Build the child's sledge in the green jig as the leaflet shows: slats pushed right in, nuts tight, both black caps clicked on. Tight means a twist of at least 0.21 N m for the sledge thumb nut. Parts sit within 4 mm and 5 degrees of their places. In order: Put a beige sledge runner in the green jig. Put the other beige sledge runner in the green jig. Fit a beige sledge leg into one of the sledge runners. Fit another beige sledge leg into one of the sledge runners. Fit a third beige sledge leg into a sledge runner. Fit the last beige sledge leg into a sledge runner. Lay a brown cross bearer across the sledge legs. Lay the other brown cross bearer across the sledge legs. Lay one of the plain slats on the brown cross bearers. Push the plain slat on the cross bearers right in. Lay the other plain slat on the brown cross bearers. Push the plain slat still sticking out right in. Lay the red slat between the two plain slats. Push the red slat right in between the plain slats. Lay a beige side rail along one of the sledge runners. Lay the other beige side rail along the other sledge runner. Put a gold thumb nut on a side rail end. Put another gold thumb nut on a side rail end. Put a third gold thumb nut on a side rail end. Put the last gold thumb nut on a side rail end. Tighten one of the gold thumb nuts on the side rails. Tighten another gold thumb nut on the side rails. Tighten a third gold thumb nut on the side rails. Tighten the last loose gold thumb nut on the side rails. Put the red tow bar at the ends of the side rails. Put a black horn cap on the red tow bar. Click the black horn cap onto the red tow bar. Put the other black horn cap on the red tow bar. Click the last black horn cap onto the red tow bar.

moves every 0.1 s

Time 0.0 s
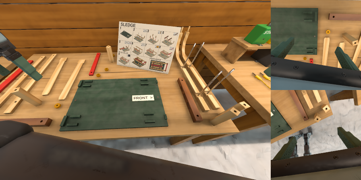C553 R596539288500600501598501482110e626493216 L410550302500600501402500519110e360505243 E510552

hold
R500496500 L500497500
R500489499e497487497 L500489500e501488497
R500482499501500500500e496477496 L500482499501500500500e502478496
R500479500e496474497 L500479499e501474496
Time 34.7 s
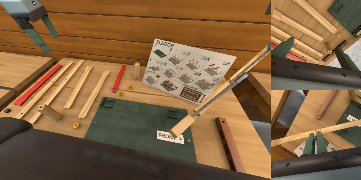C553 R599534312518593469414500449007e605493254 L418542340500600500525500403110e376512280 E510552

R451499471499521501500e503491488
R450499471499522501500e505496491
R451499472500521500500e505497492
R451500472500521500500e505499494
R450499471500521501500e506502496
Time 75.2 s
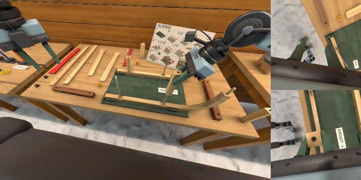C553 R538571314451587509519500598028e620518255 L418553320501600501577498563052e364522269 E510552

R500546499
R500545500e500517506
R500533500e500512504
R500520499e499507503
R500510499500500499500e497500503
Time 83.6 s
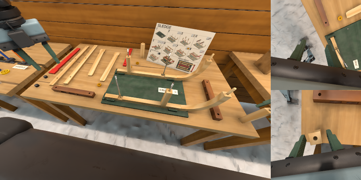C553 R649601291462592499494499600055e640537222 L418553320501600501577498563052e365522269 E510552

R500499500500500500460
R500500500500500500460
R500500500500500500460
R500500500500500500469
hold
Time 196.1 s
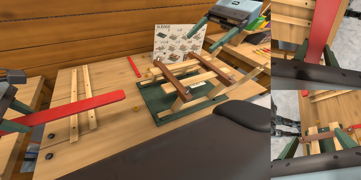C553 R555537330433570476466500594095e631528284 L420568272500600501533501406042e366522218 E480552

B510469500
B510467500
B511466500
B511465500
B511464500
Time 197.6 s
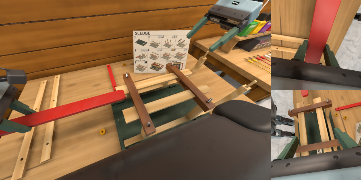C553 R555537330433570476466500594095e631528284 L420568272500600501533501406042e366522218 E480552

B503493500
hold
hold
hold
hold
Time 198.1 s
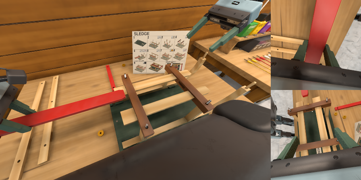C553 R555537330433570476466500594095e631528284 L420568272500600501533501406042e366522217 E480552

hold
L500506500
L500514500
L500525500
L500532500
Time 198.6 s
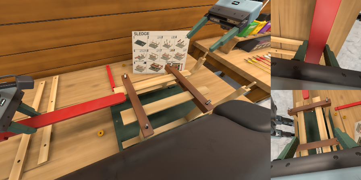C553 R555537330433570476466500594095e631528284 L420573273500600501533501406042e365525218 E480552

L500527500
L500518500
L500508500
L500502500
hold
hold
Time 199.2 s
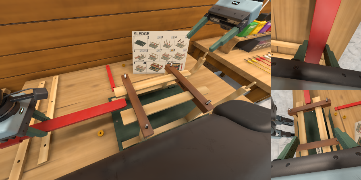C553 R555537330433570476466500594095e631528284 L420584273500600501533501406042e365529218 E480552

L507499502
L512499503500499500500e504495511
L512499503e505495512
L509499503e504497509
L507500503e503498507
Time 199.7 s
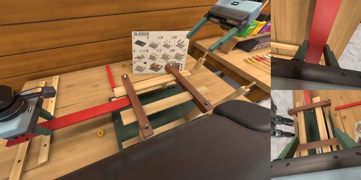C553 R555538330433570476466500594095e631528284 L424584274500600501534501406042e366528223 E480552

L506500502
L504499502
hold
hold
L500499500
L501499500
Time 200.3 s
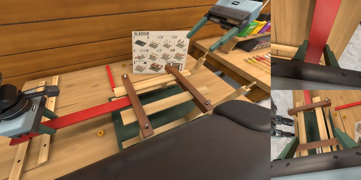C553 R555537330433570476466500594095e631528284 L426584275500600501534501406042e367527225 E480552

L506499502
L512499504
L519500507
L525500510
L530500512
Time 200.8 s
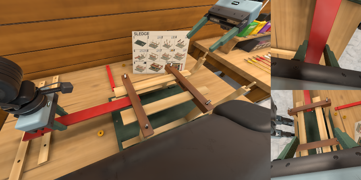C553 R555537330433570476466500594095e631528284 L436584278500600501534501406042e371526233 E480552

L534500512e521491532
L536499513
L536499513
L537500513
L536500513
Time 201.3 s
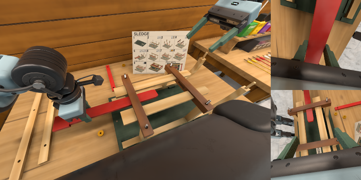C553 R555538330433570476466500594095e631528284 L456584285500600501534501406042e385523251 E480552

L536499513
L536499513
L536500514e532496523
L535500513
L534499513
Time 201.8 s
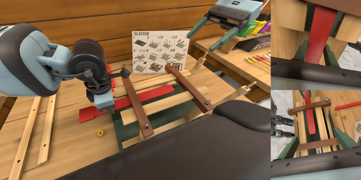C553 R555537330433570476466500594095e631528284 L476583292500600500534501406042e402522265 E480552

L531499512
L522500508
L513500505
L506499502
L502499501
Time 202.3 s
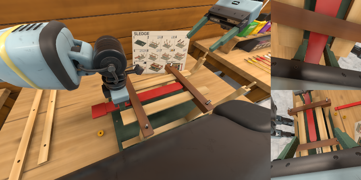C553 R555537330433570476466500594095e631528284 L485583296500600501534501406042e412522270 E480552

hold
hold
L502500501
L505500502
L507500502
L506499502
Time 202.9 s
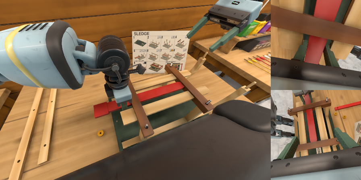C553 R555537330433570476466500594095e631528284 L487584296500600501534501406042e414523271 E480552

L504499501
hold
hold
L503500502
L506500503
L507500503
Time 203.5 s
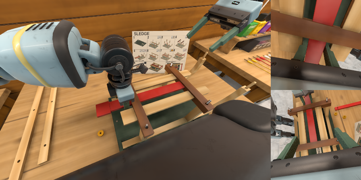C553 R555537330433570476466500594095e631528284 L489584297500600501534501406042e416523272 E480552

L507500503501500500510
L505500502500500500505
hold
hold
L500499499
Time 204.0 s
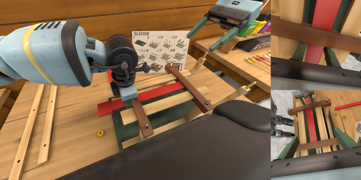C553 R555537330433570476466500594095e631528284 L491584298500600501534501406047e418523272 E480552

L499493499
L498487499
L489485496
L477487492
L464493487e465495483
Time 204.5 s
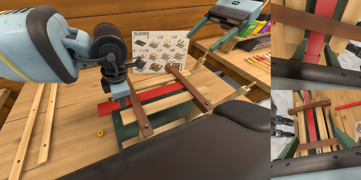C553 R555537330433570476466500594095e631528284 L484577295500600501534501406047e413520269 E480552

L456500484e457496477
L453502483500500500500
L455503483500500500475
L464510486
L477516491
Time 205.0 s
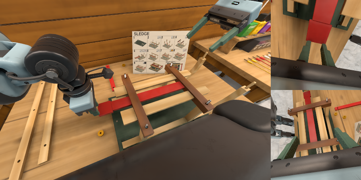C553 R555537330433570476466500594095e631528284 L462580287501600501534501406027e391521256 E480552

L495517498
L510514504
L519507508
L524502509
L526500509
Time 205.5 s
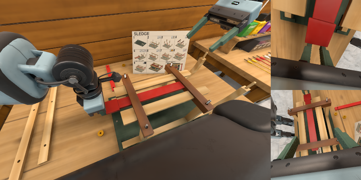C553 R555537330433570476466500594095e631528284 L467585289500600501534501406022e395524261 E480552

L525500509
L523500509e521498513
L520500508e519495510
L514500505e514497507
L508500503
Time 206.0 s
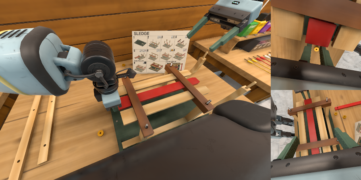C553 R555537330433570476466500594095e631528284 L479585293500600501534501406022e406523267 E480552

L504499501
L501500500
L499498499
L496495498
L495488498
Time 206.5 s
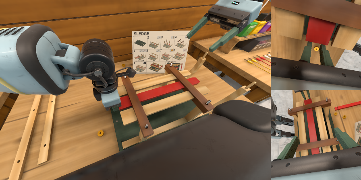C553 R555537330433570476466500594095e631528284 L478584293500600501534501406022e406523267 E480552

L496483499
L498487500
hold
hold
hold
hold
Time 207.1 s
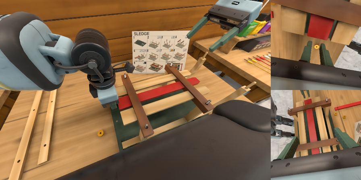C553 R555537330433570476466500594095e631528284 L478579293500600501534501406022e405521266 E480552

L486498500500495500540
L471497501500490500500
L458503502500485500500
L451511503500482500500
L449514503500481500500
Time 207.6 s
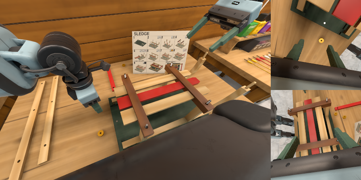C553 R555537330433570476466500594095e631528284 L458582294501600501556501417062e392523258 E480552

L448514503500481500500e468506471
L448514502500481500500
L449513502500481500500
L448514503500481500500
L448514503500481501500
